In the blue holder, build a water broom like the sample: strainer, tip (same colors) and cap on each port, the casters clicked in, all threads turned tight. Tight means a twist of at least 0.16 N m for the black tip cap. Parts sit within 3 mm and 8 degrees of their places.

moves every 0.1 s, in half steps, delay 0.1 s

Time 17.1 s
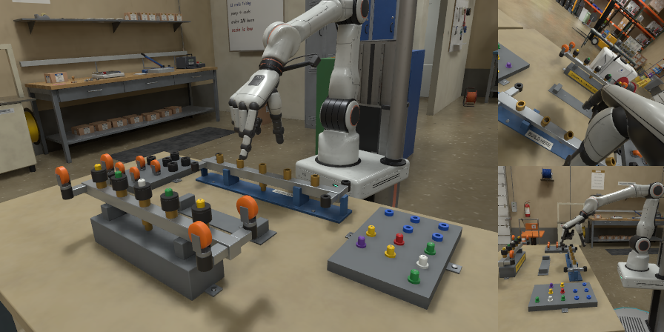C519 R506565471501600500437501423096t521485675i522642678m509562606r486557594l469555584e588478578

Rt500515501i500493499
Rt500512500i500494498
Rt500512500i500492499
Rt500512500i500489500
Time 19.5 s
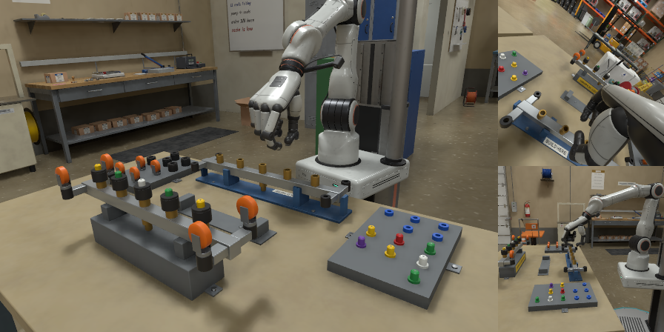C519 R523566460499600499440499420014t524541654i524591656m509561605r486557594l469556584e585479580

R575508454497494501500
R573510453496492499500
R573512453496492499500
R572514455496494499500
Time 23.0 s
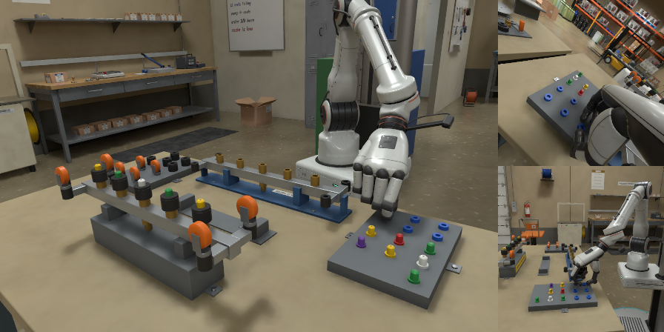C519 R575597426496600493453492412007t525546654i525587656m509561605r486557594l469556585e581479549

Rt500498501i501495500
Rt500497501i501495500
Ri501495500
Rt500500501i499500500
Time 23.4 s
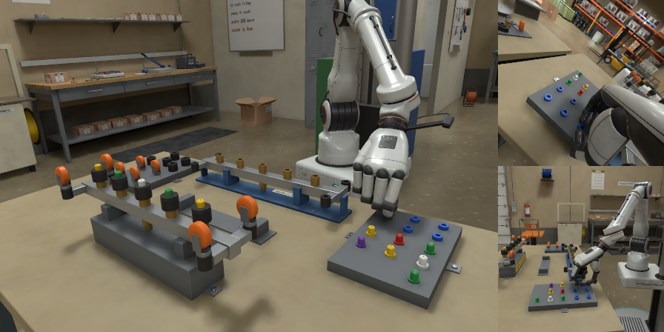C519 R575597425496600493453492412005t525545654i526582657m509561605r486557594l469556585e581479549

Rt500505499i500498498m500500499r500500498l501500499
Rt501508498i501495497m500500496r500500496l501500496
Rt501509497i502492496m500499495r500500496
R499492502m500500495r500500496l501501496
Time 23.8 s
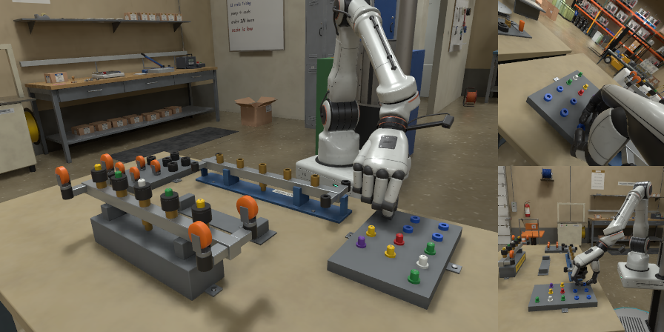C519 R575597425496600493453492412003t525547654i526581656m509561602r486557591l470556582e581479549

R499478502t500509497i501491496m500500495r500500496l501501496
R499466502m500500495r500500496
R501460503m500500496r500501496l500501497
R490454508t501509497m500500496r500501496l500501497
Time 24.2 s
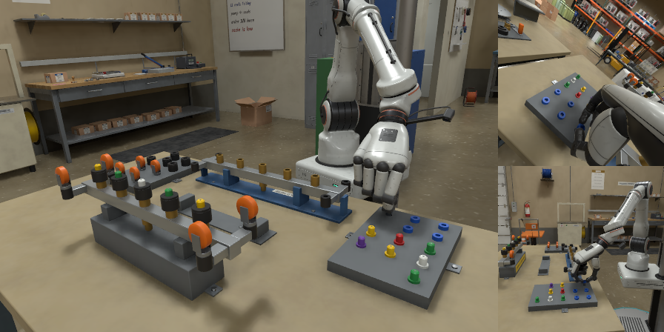C519 R575591426496600493453492412002t524548654i526581657m509561595r486557585l470557577e580479552

R471444521m500500496r499501496l500501497
R448444537
R432454550m500501497r499501497l500501498
R420464557
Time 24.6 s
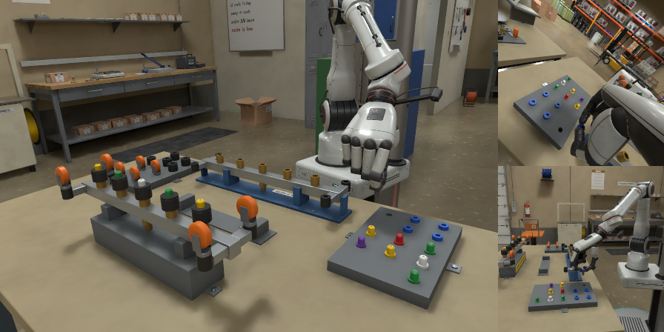C519 R565580433496600492453491412002t525548654i526581657m509562591r486558581l469558574e579477565

R416472559m500502498r500502498
R415478561
R415482561
R417484562
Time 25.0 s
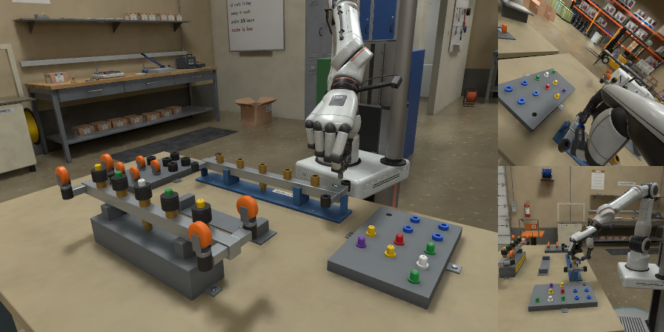C519 R547575445497600492453492412003t525548654i526581657m509564589r486560580l469559573e581478577

R418486560
R420488557
R421490555
R424492555
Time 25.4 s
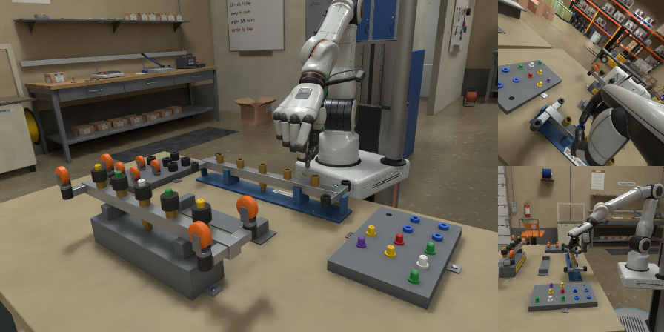C519 R529572458497600493453492412003t525548654i526581657m509564589r486560580l469559573e587479583

R424494555
R420494557
R419494559
R415494561
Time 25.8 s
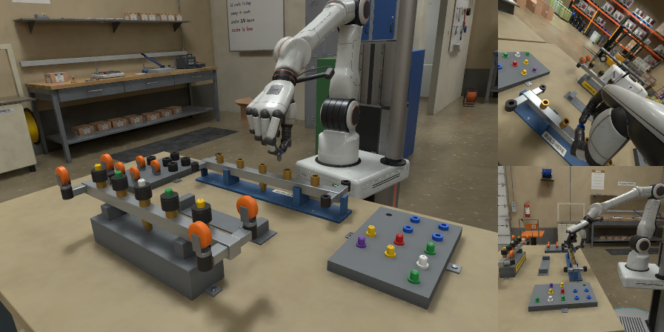C519 R512571470497600493453492412003t525548654i526581657m509564589r486560580l469559573e591479581

R415496561500500500500
R414498562
R414500562
R414502562
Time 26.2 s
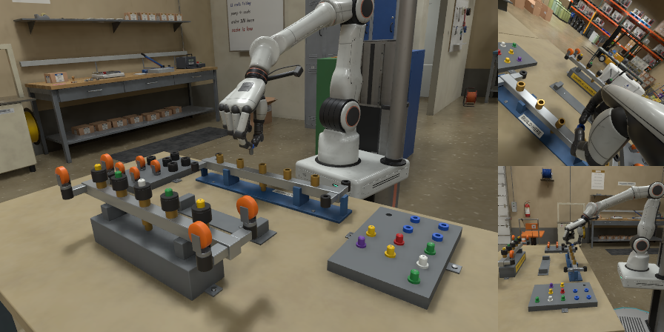C519 R496570481498600492453492412003t525548654i526581657m509564589r486560580l469559573e590479576

R412502561
R423506556
R437508547
R460508531
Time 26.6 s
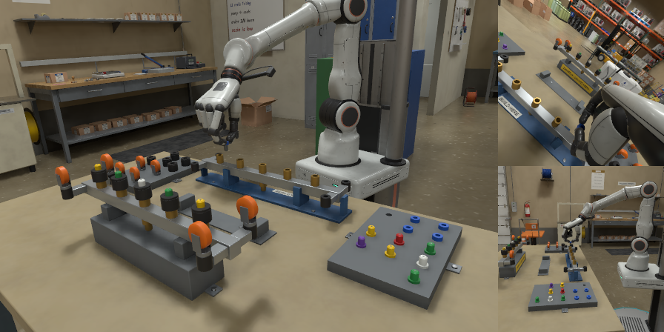C519 R477571495498600492453492412003t525548654i526581657m509564589r486560580l469559573e581477568

hold
hold
hold
hold
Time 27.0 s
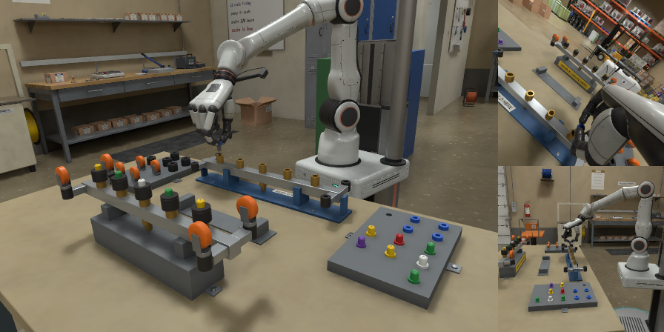C519 R475572496498600492453492412003t525548654i526581657m509564589r486560580l469559573e579477568

R499506502
R501512503499500502500
R501514503
R502512501
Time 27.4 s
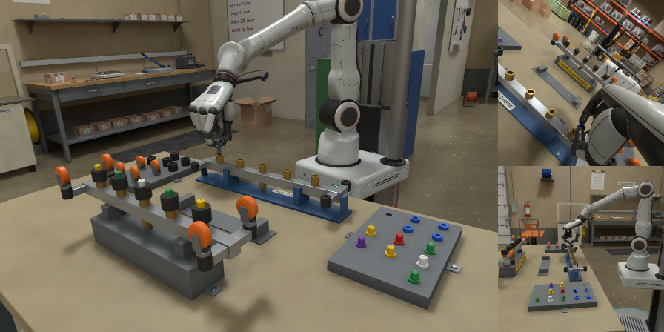C519 R475574497497600492453492412003t525548654i526581657m509564589r486560580l469559573e579477567

R500510500
R500508500
R502504501
hold
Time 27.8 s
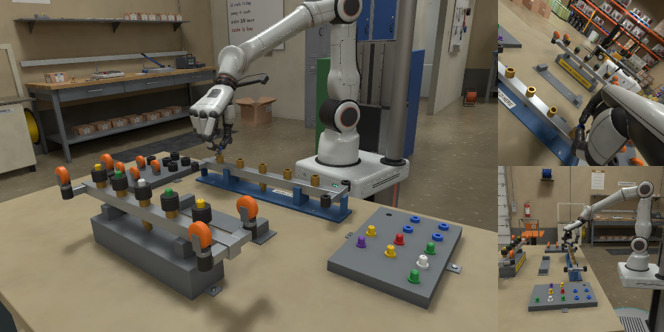C519 R475576497497600492453492412003t525548654i526581657m509564589r486560580l469559573e578477567

hold
hold
R500506500
R500512500
R502514501
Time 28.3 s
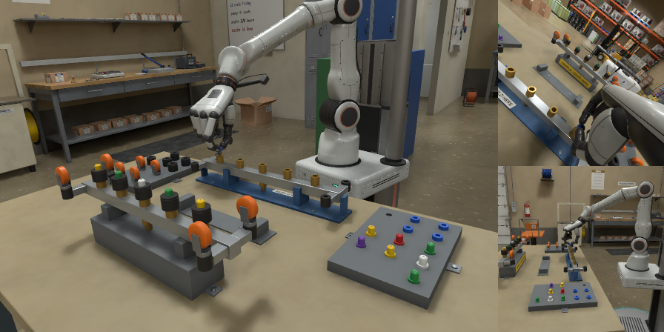C519 R475577497497600492453492412003t525548654i526581657m509564589r486560580l469559573e578477567

R501512503
R501510503
R500508500
hold
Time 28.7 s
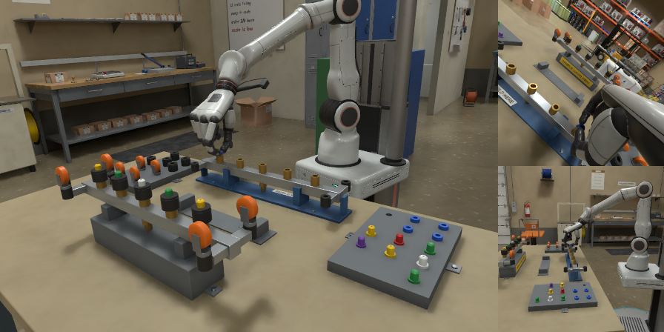C519 R475580497497600492453492412003t525548654i526581657m509564589r486560580l469559573e577477567

hold
Rt500506498i501493497r500501499
Rt500502499i501498499
Rt500499500i500501500r500499500
Rt500498500r500499500
Rt500498500i499502500
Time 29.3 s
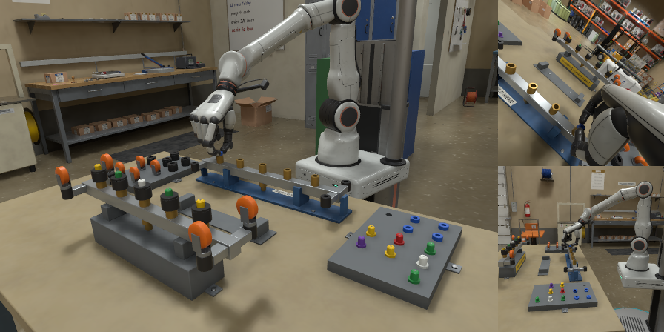C519 R475580496497600492453492412005t525547654i526583657m509564589r486559580l469559573e577477567

Rt500497500i499503500
Rt500494501i499508500m500499503r500500502l500499502
Rt500493500i499509499m500499508r500497504l501497504
Rt500497500m500499508r500498508l501498507
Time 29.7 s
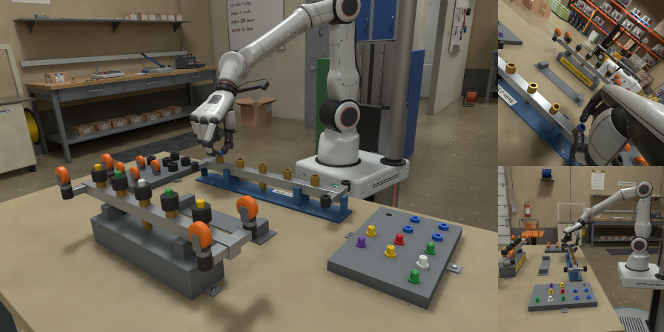C519 R475580496497600492453492412013t525542655i525589657m509563591r486559581l469558574e577477567

Ri500502500m499500509r500499505
R501496503t500501500m499500508r500500503l500500503
R501482503m500500506r500500503l500500502
R505466496m500500503l500500502
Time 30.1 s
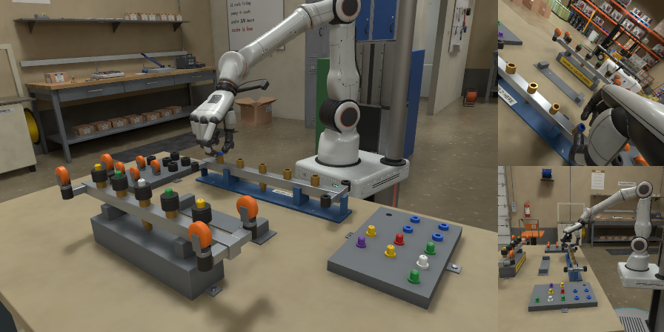C519 R475580497497600492453492412016t525540654i525593657m509562603r486557588l469556580e577477567

R532468474500506500500m500500502r500500503l500500502
R562478448500512500500r500500503l501500502
R576488438500514500500r500500503l501500502
R572494440500512500500
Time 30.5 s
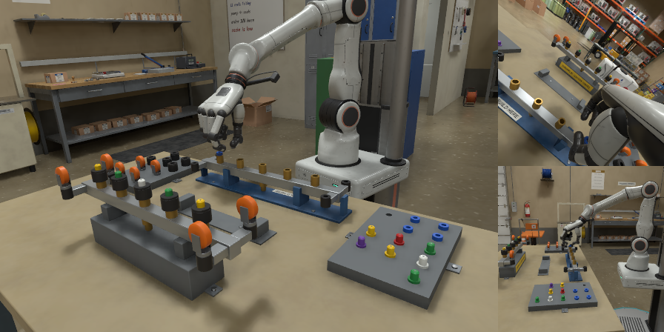C519 R483574489497600492448492415016t525540654i525593657m509562605r486557592l470556583e584478570

R565498447500510500500l500499501
R558498450500510500500r500500501
R552498456498510499500
R549498461498508499500
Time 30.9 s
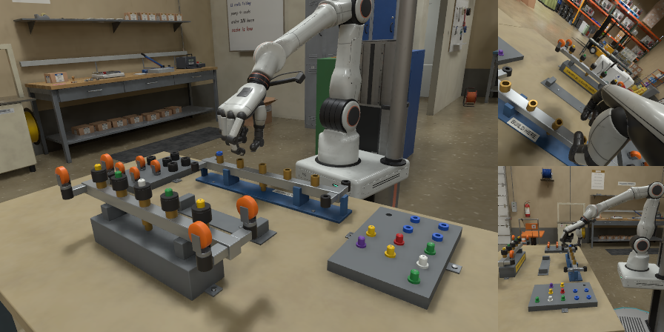C519 R497574477495600494441492420016t525540654i525593657m509562605r486557593l470555584e589478576

R546500464498508499500
R544502464498508499500
R542500463498508499500
R545500463498508499500
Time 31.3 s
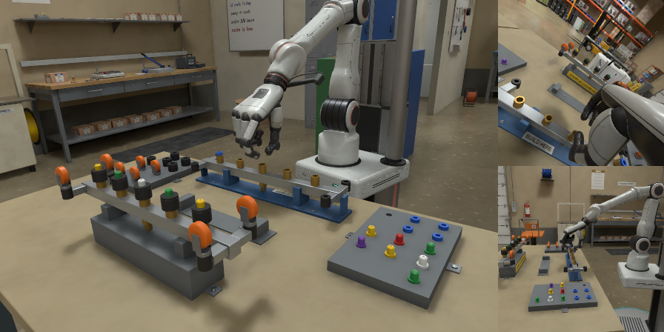C519 R508574468494600494435491425016t525540654i525593657m509562605r486557594l470555584e588479579

R549502461500508500500
R551504457500510500500
R557504452498510499500
R565504447498510499500
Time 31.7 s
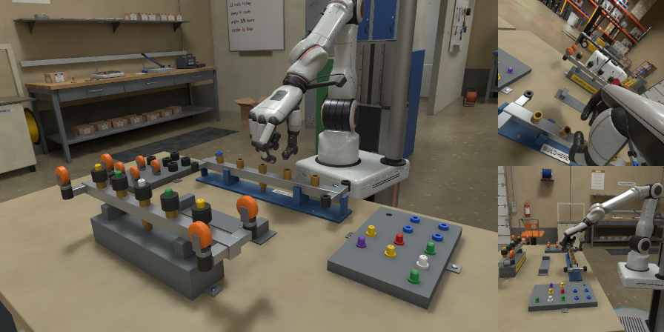C519 R519574458493600494430491430016t525540654i525593657m509562605r486557594l470555584e584478578

R572504440501512498500
R578506432501514498500
R578508432500514500500
R579508433498514499500
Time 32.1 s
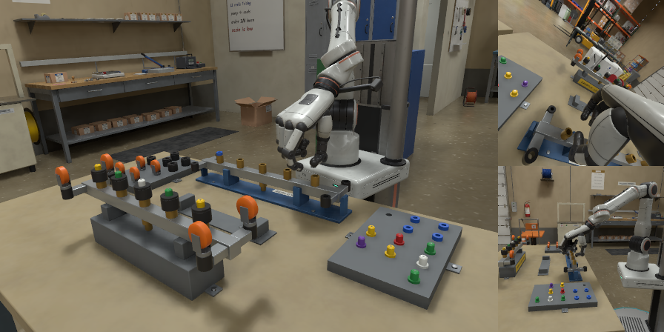C519 R536575444492600495423490437016t525540654i525593657m509562605r486557594l470555584e579477568

R582510433499514497500
R579510433499514497500
R579512433501514498500
R578512435501514498500
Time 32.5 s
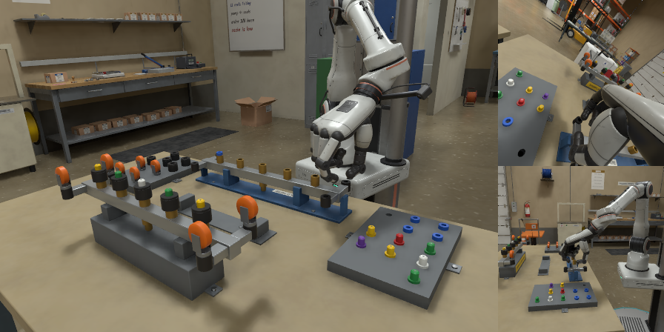C519 R551577431492600495416490446016t525540654i525593657m509562605r486557594l470555584e579478555

R579514433498514499500
R579516433498514499500
R578518435501512498500
R578520435501512498500
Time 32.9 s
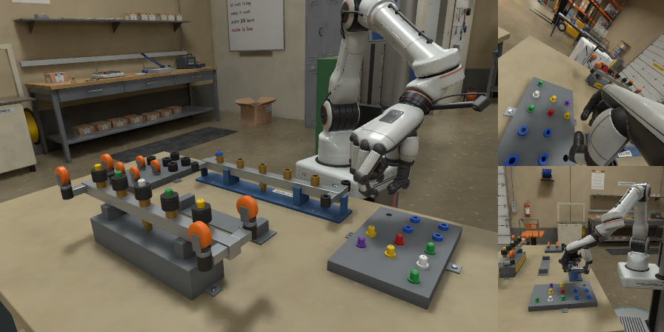C519 R569581416491600496411490456016t525540654i525593657m509562605r486557594l470555584e584483536

R575526435498512499500
R572532437498512499500
R555538455498510499500
R536538471498506499500
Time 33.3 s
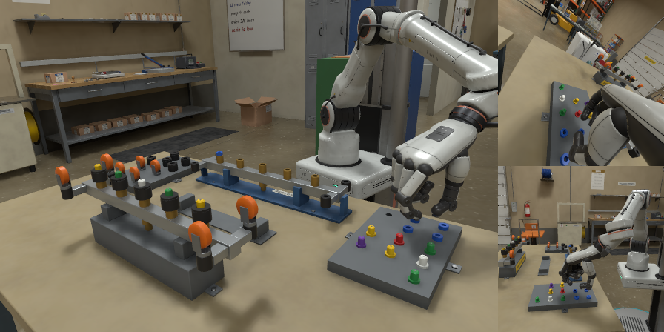C519 R586587402491600498407490465016t525540654i525593657m509562605r486557594l470555584e592494518

R516522487
hold
hold
hold
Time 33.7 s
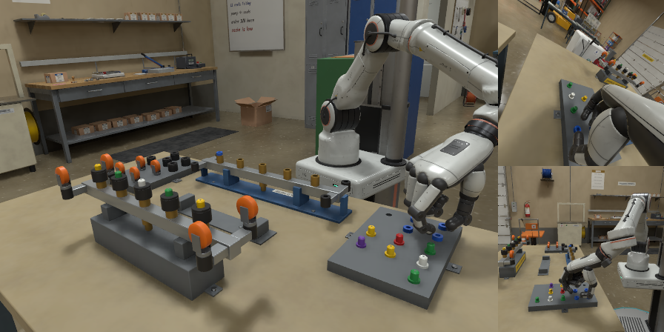C519 R589592399491600497406490467016t525540654i525593657m509562605r486557594l470555584e596499512

hold
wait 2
R499496502
hold
hold
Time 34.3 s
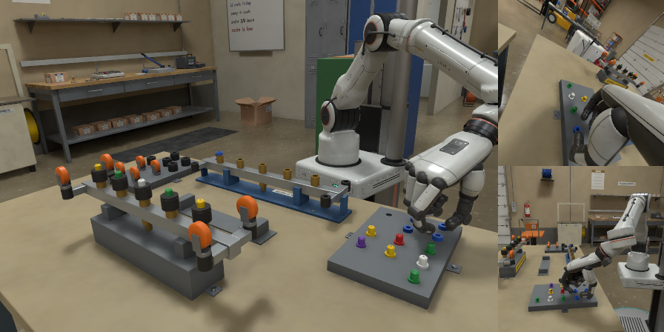C519 R589592399491600497406491467016t525540654i525593657m509562605r486557594l470555584e595499512

hold
R496506502
R496514502
R497520501
R499518502
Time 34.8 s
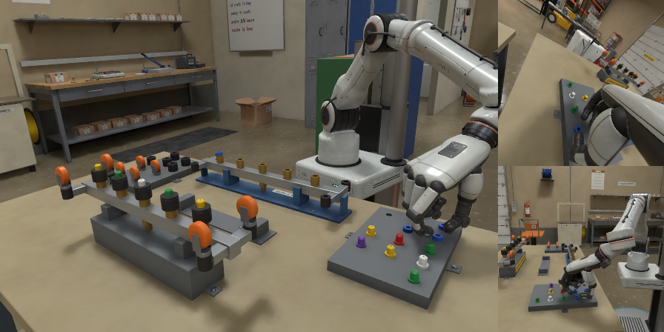C519 R589594399491600497406491467016t525540654i525593657m509562605r486557594l470555584e595499512

R499514502
R499508502
hold
hold
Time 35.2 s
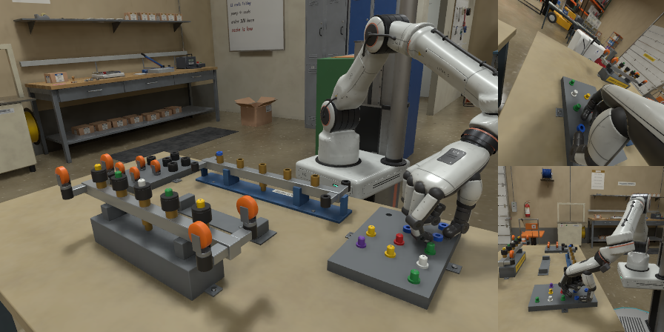C519 R588596399491600497406491467015t524541654i525593657m509562605r486557594l470555584e595500511

Rt500504501i500495500
hold
Ri501495500
Rt500502500i501494500
Rt500502500
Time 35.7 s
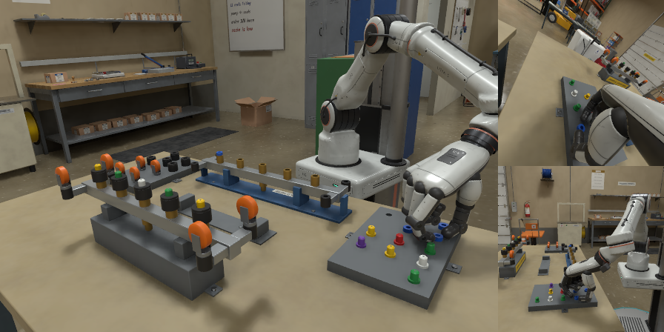C519 R589596399491600497406491467009t524544655i525588657m509562605r486557594l470555584e595500511

Rt500503500i500494500
Rt500503501i500494500
Rt500498500i501494499
Rt500501499i500498498
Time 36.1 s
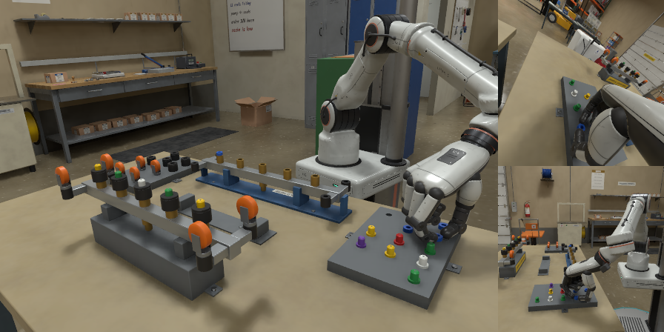C519 R589596399491600497406491467004t524547655i525582658m509562605r486557594l470555584e595500511

Rt501505498i501496497m500500497r499501497l501501498
Rt501509497i501493496m500499495r500500496l501501496
Rm500500495r500500496
R501492503t501509497i502491496m500500495r500500496l501501496
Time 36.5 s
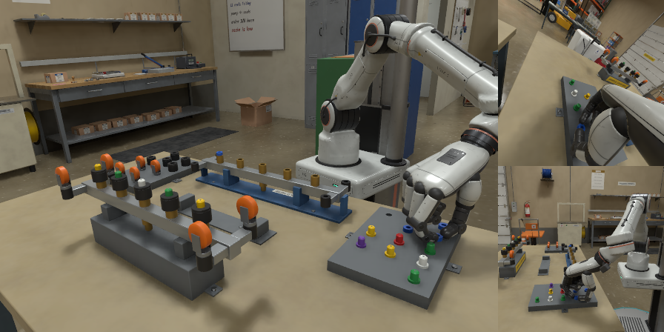C519 R588597399491600497406491467003t525547654i526581656m509561601r486557590l470556581e595500511

R501478503m500500496r500500496l501501497
R499464502m500500496r500501496l501501497
R499460502m500500496r500501496l500501497
R488454511m500500496r499501496l500501497
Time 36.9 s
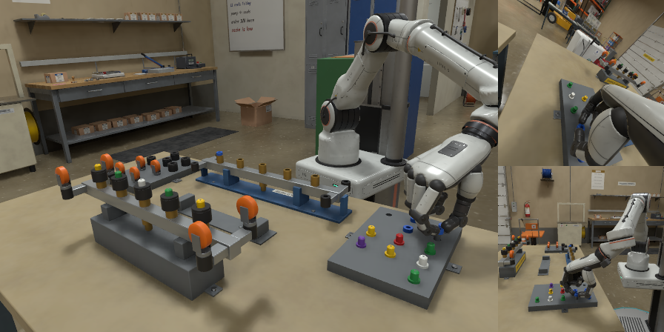C519 R588592399491600497406491467003t525547654i527581657m509562596r486558586l470557577e595499512

R469446527t500506498i500494497m500500496r499501496l500501497
R447446546t500504499i500496498m500501496r499501497l500501497
R432458560r500502498l500501498
R424466569t500506498i501494497m500502498r500502498
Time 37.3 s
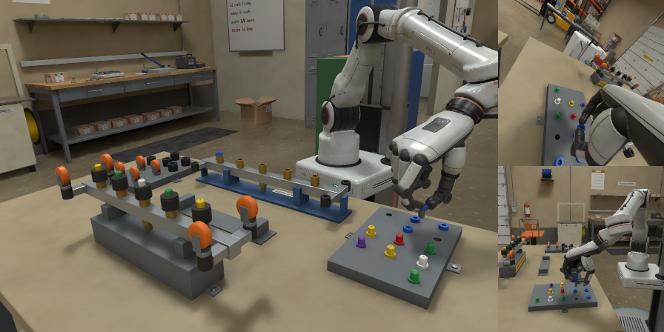C519 R580581406491600497406491466003t525547654i526581657m509562590r486559581l469559573e591493519

R421474570
R420478571t501508497i501493496r499502499
R421482570i501492496
R420482571t501509496i502491495
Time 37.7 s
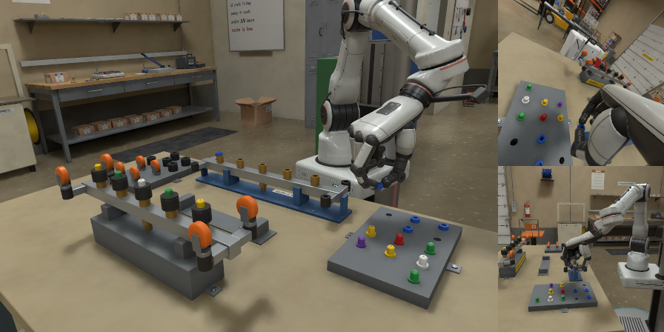C519 R563576421492600497406491466004t525547654i526581657m509564589r485561580l469560573e584484535

R420484571
R420486571
R420488571
R420490571
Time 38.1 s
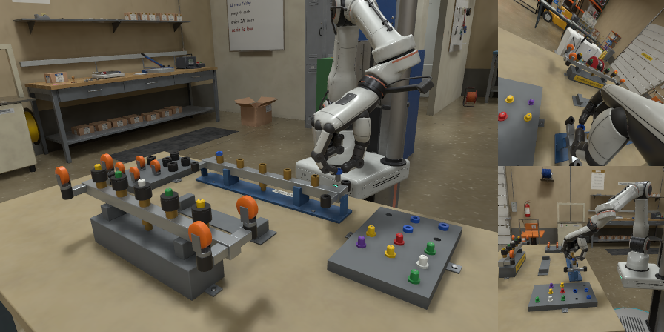C519 R545573436492600497406491466004t525547654i526581657m509564589r485561580l469560573e579479551

R419490573
R419490573
R420492571
R420494571
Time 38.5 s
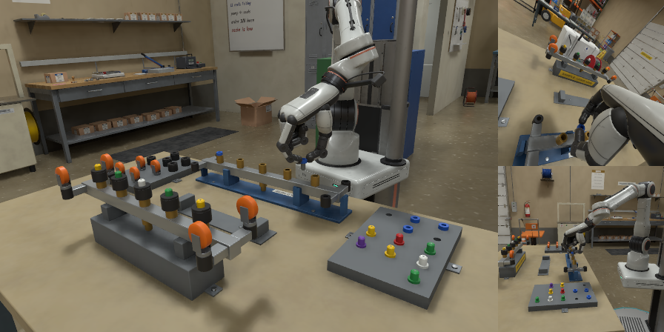C519 R528571451492600497406492466004t525547654i526581657m509564589r485561580l469560573e579477565

R417494572
R417494572
R419494573
R420496571
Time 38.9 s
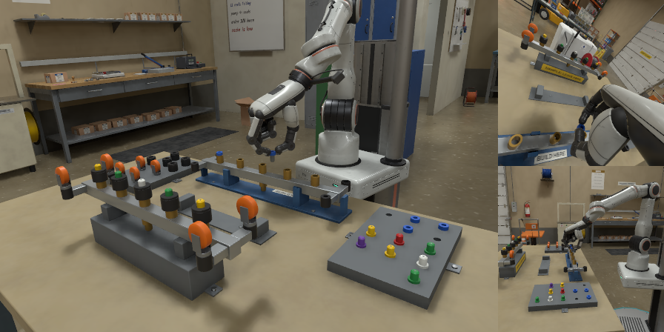C519 R507570469493600498406492466004t525547654i526581657m509564589r485561580l469560573e583478577

R418498570
R426502566
R440504553
R459504535499502504500
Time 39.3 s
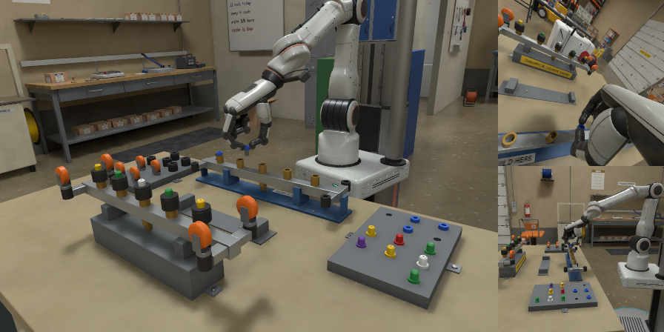C519 R493571482493600498406492466004t525547654i526581657m509564589r485561580l469560573e587478578

R483502515
hold
hold
hold
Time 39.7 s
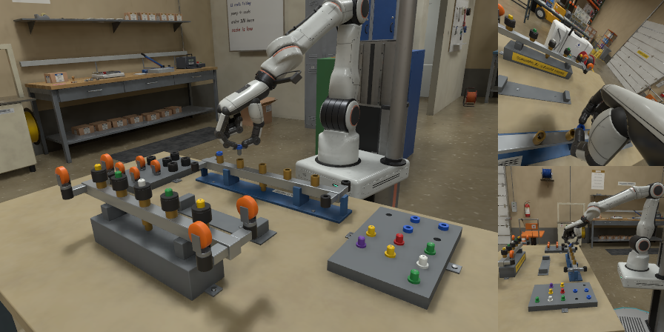C519 R489571484491600497406491467004t525547654i526581657m509564589r485561580l469560573e588478578

hold
hold
R500500500
hold
hold
R502500501
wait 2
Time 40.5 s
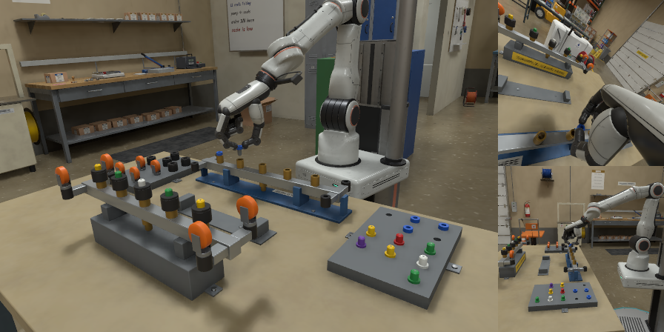C519 R490572484491600498406491467004t525547654i526581657m509564589r485561580l469560573e588478578

R500506500
R500512500
R502514501
R502512501
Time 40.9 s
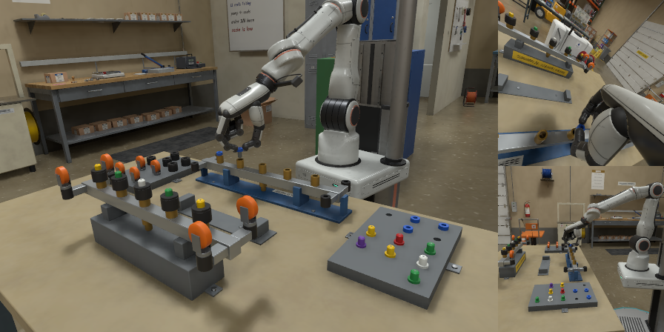C519 R490573484491600498406491467004t525547654i526581657m509564589r485561580l469560573e587478577

R500510500
R499508502
R501504503
hold
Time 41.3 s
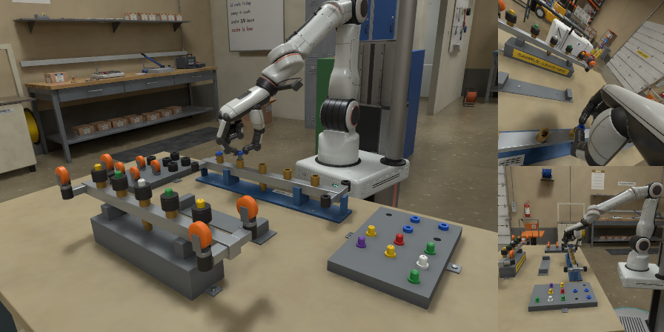C519 R490576484491600498406491467004t525547654i526581657m509564589r485561580l469560573e587478577

hold
hold
R500506500
R500512500
R499514502
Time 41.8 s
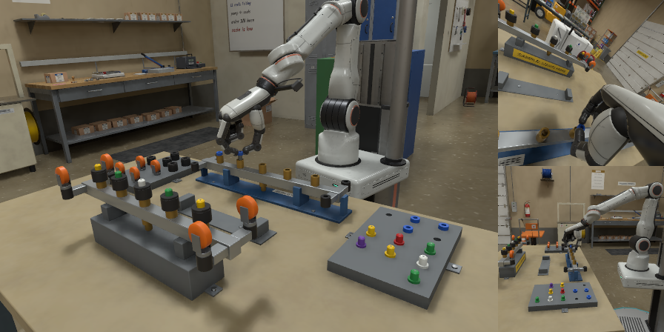C519 R490576484491600497406491467004t525547654i526581657m509564589r485561580l469560573e587478577

R501512503
R502510501
R500508500
hold
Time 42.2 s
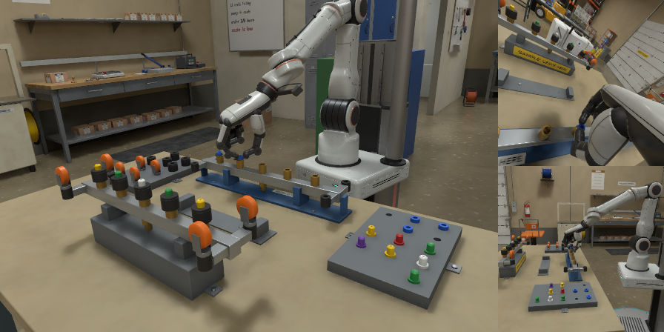C519 R490579484491600497406491467004t525547654i526581657m509564589r485561580l469560573e586478575

hold
Rt501507497i501494497
Rt500502499i500498499
Rt500499500i500501500
Rt500498500i500501500
Rt500498500i500502500
Rt500497500i500502500
Rt500495500i499507499m500499502r500499502l500499502
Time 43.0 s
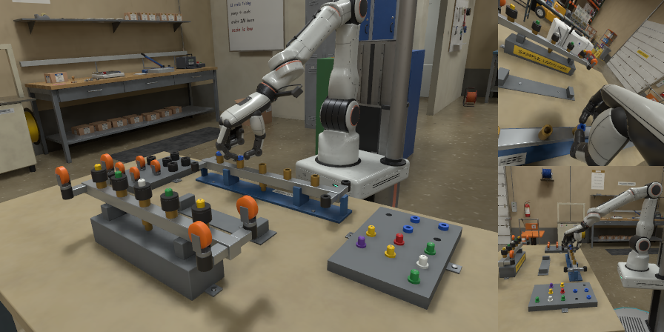C519 R490580484491600498406491467007t524545654i526583657m509564589r485561580l469560573e586478575

Rt500494501i499510500m500499508r500500505l500500504
Rt500497501i499507500m500497511r500499506l501497507
Rm500498510r500499504l501499504
Rt500501500m500500507r501496506l501497505
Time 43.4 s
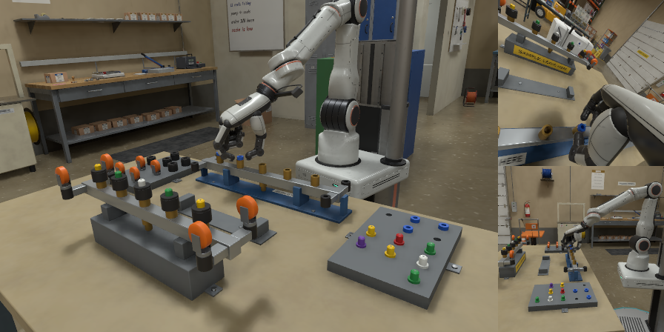C519 R490580484491600498406491467016t524540655i525592657m509561600r485560586l469557579e586478575

Rm500501505r500497505l501498504
R501496503r500498505l501498504
R501482503r500500503l501500503
R507468497500498500500r500500503
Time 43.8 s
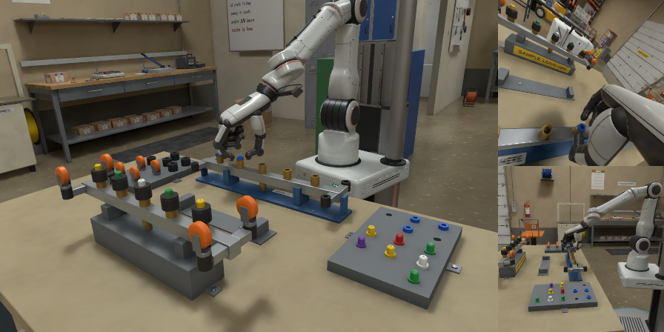C519 R490578484491600497406491467015t524540655i525592657m509562605r486557592l470555584e586478576

R533468476500492500500
R563478453500488500500
R580488443501484498500
R587496440501482498500
